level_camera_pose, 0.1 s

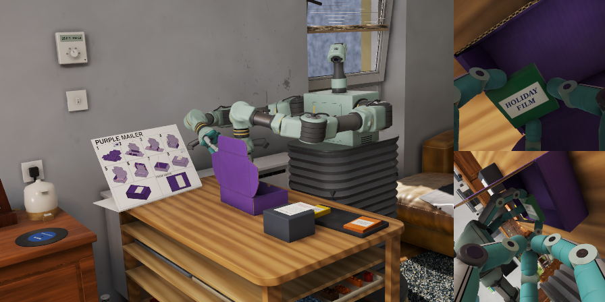R -41 397 1916, 48 49 -72, 58 44 69, 6, tips 0 -11 147, 9 5 146, -9 5 146. L 38 465 1802, 0 100 0, 52 0 -86, 53, tips 0 28 144, 34 -15 146, -34 -14 146. Base. Camera 1312, -1 20 98, 100 6 0
R490599729548549428558544569006t500500500i500500500m500500500 L509616700500600500552500414053t500500500i500500500m500500500 B500500500

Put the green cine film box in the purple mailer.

R490599729548550428558543569006 L510630700500600500552500414038t500499499i484503496m516504496
